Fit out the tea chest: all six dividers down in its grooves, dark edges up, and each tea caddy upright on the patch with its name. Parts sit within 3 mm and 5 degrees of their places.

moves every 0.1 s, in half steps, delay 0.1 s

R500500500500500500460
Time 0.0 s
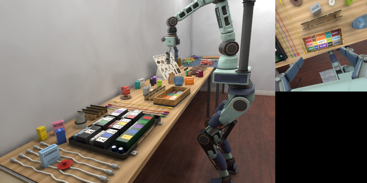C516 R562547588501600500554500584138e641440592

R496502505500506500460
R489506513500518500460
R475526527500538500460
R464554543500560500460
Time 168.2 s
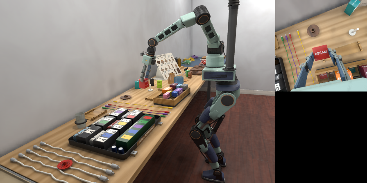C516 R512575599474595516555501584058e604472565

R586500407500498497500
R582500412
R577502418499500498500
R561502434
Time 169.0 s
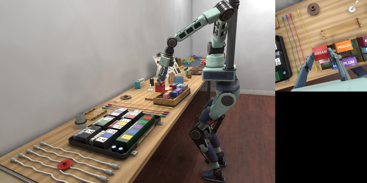C516 R538576571474595516554500584058e633469552

hold
hold
R502518499500498500500
R503536500
R501546502
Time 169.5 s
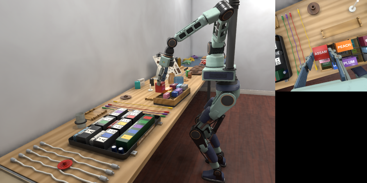C516 R538578571475596516554500584058e633469552

R500546500
R500544500
R500540500
R502538499
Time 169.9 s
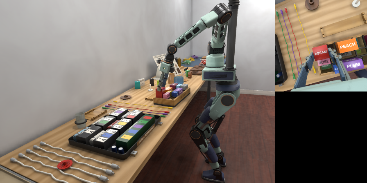C516 R538588571475595516554500584058e629473550

R500536500
R500526500e487506499
R500514500500500500511e491500501
R500504500
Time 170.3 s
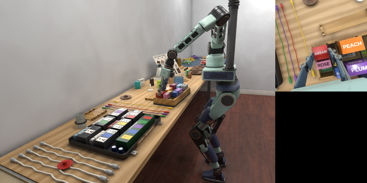C516 R538596571475595516554500584058e626476549

hold
hold
R500498500
R500484500
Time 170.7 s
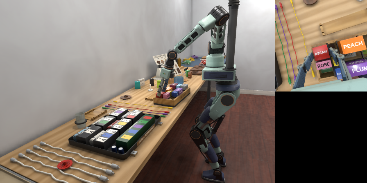C516 R538596571475595516554500584069e625476549

R501466502
R499458506
R495460513500502500500
R485476538499510498500
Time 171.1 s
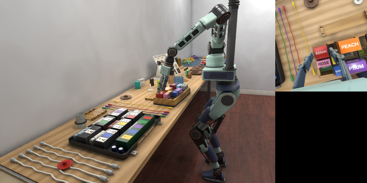C516 R538591571474595516554500584069e627473550

R475492565497516495500
R461500594495522493500
R455500613495528493500
R454500618495530493500
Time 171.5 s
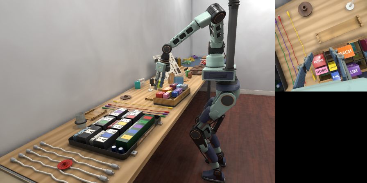C516 R533587584479596516563501578069e619472554

R452500620494530495500
R452500620494530495500
R454500621494528495500
R454500621494528495500
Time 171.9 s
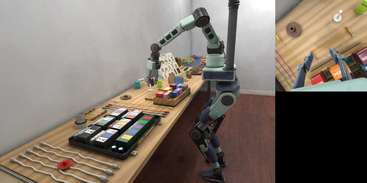C516 R523587610488598515579500562069e600476564

R452500620492530496500
R451500621492530496500
R452500620493530497500e428534593
R452500620492530499500e436538600
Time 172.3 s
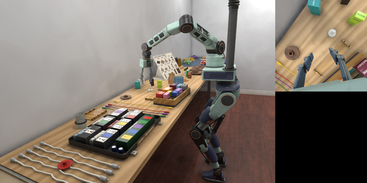C516 R513587637495599511591499543069e581483581

R454500621492530499500e440546606
R452500620492528499500
R453500617493528500500
R456500610492528503500
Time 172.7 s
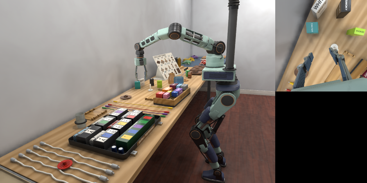C516 R504587660500600507597499524069e568494605

R461500597492524503500
R471500570494516502500
R482502540497510502500
R490500517
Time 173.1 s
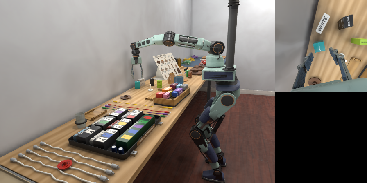C516 R495587684501600500600499503069e564506630

hold
hold
hold
R498514501
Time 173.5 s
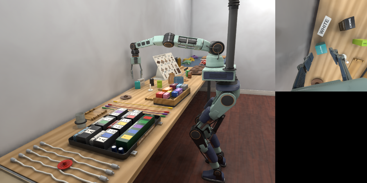C516 R494587686500600500600500501069e564508634

R500530503502500499500
R500546503
R498548501
R500540500
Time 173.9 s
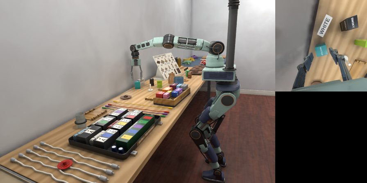C516 R494593686500600500600500501069e563511634

R500526500501500502476
R500514500
hold
hold
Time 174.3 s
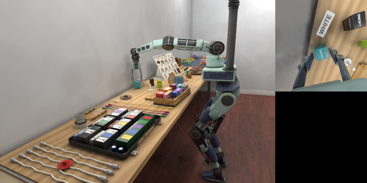C516 R494600686500600501600500501061e563514633

hold
hold
R500496500
R500482500
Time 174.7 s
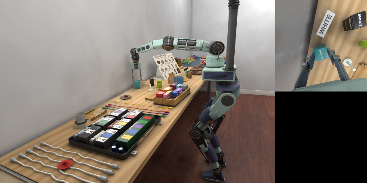C516 R494600686500600501600500501051e563514633

R500462500
R502432499
R505408497
R515408487500504500500
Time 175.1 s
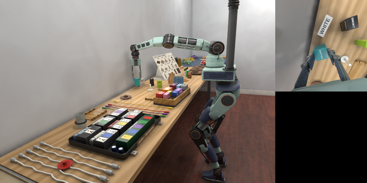C516 R494589686500600501600500501051e563510633

R528424470499506498500
R548454446499512498500e519428423
R567484428500516500500
R581498413502520499500
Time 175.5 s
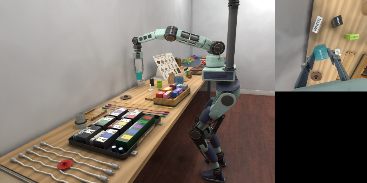C516 R502575678499600500600501495051e566496622

R587500409500522497500
R588500406499522496500
R587500409499522496500
R587502409499522498500e566452414
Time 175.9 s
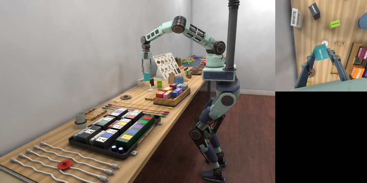C516 R518575660499600501598501481051e576482598

R586500407499522498500e574454421
R586500407500522497500
R588500406500522497500
R586500407499522498500
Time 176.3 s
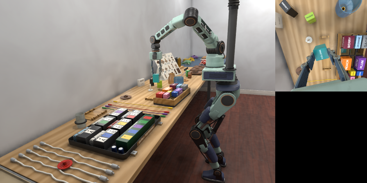C516 R539575637499600501593501463051e592472579

R586500410499520498500
R579500414499520498500
R569500424499518498500
R548504446499512498500
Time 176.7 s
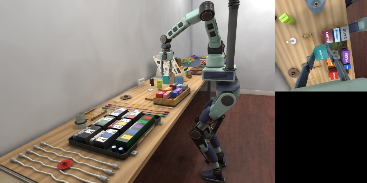C516 R557575618499600501586501449051e612466565

R530508466500508497500
R512506486
hold
hold
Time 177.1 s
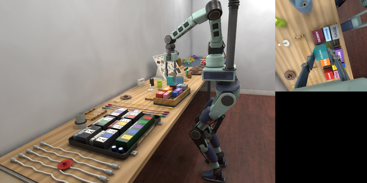C516 R563576612500600501584500445051e621466559

hold
hold
R500518497
R501536494
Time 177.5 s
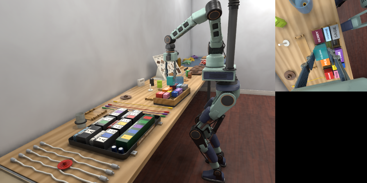C516 R563576612500600501584500445051e621466559

R499548496
R500550500498500501500
R501546502
R500540500
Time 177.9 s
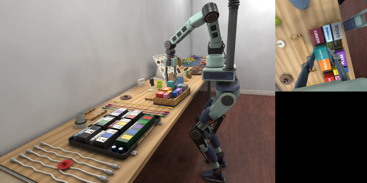C516 R563587611500600500584500445051e616470559

R499538498
R500536500
R500526500
R500516500500500500511
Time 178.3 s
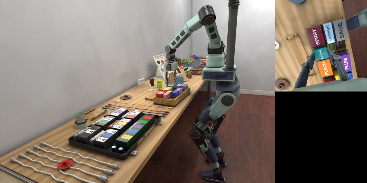C516 R563596611500600500584500445051e610473559

hold
hold
hold
R500496500
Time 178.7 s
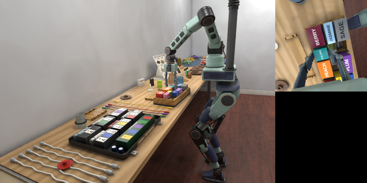C516 R563597611500600500584500445062e609474558

R500482500
R501466502500500500496
R499456506
R494458516500496500500
